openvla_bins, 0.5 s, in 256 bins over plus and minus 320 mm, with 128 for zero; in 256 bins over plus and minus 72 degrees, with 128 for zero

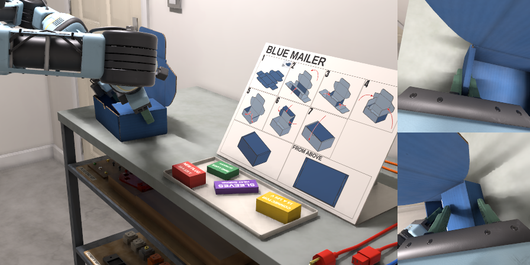R -145 -63 1354, 19 47 86, 38 78 -50, 64. L -230 -78 1538, 44 73 52, 47 31 -83, 9. Base. Camera 486, 0 -94 -35

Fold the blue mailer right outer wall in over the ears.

129 133 130 101 135 113 103 128 128 128 128 128 128 10 128 128 128
